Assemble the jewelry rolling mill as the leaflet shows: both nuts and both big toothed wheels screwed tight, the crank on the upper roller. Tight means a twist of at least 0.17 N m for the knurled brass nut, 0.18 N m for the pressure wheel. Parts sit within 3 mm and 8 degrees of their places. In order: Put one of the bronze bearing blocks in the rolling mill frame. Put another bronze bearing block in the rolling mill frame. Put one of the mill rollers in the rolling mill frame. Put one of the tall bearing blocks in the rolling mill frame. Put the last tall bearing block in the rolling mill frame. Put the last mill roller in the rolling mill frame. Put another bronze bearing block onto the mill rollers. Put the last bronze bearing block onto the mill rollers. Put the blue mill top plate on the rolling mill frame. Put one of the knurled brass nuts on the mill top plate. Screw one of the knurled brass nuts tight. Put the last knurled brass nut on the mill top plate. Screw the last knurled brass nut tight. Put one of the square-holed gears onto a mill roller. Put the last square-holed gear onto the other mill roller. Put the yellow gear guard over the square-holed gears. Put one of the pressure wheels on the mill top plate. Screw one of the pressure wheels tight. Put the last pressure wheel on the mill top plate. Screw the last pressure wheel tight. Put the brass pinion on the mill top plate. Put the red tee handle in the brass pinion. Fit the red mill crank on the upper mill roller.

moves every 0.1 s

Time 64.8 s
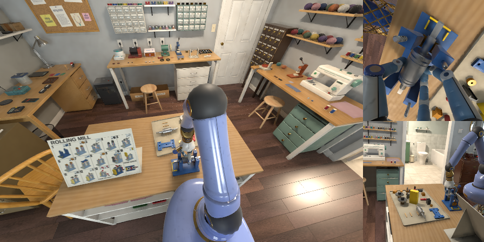C545 R511674341503599484481517597024t500453646i505505646m495505646e517545307

R500509500
R501507499
R500507499e497506507
R499507500e496506507
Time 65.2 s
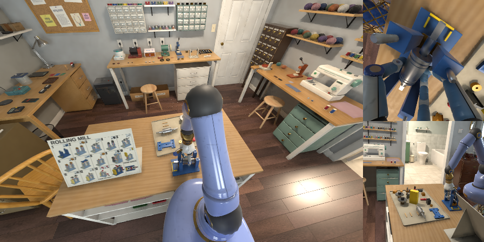C545 R511680341503599484481517597024t500453646i505505646m495505646e516548311

R499507500e498506506
R500504499e498504503
Re500501500
R500497500i473483477
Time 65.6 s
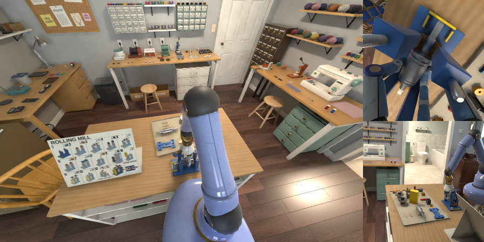C545 R511683341503599484481517597024t500453646i505505646m495505646e515549313

R500497500499500501500
hold
hold
R500500500t500501500i489492491m511492491
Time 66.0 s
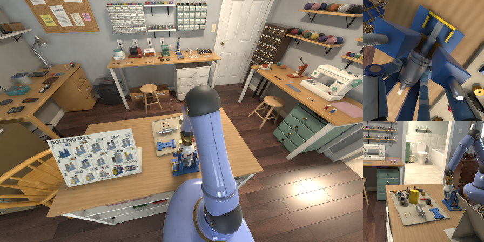C545 R511683341503599483481517597024t500453646i505505646m495505646e515549313

Rt500481499i507502500m493502500
Rt500477498m493503500
R500499498500500500500t500477497i508504501m493504501
Rt500497500i509504502m492504502
